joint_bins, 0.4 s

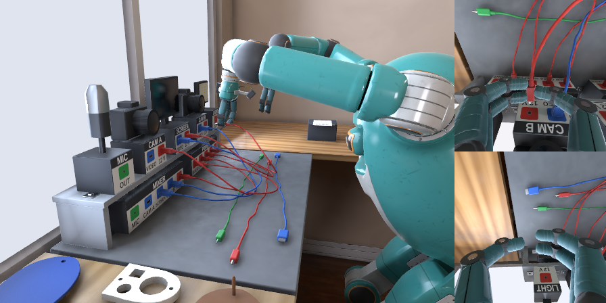R joints 132 94 -82 126 104 -87 -29, 444 -257 160, 18 0 -98, -1 100 0, 15, tips 0 -17 129, 12 16 130, -12 15 131. L joints 132 24 -77 68 94 -90 -18, 554 -105 136, 17 -3 -99, 2 100 -3, 7, tips 0 13 129, 12 -11 130, -12 -11 131. Torso joints 358. Base. Camera 258 913 346, 26 -93 -27, -96 -27 -1

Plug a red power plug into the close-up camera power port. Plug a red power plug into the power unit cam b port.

128 128 128 128 128 128 128 31 128 128 128 128 128 128 128 128 128 127 126 127 122 127 129 124 0 128 128 128 128 128 128 128 128 128 128 128 128 128
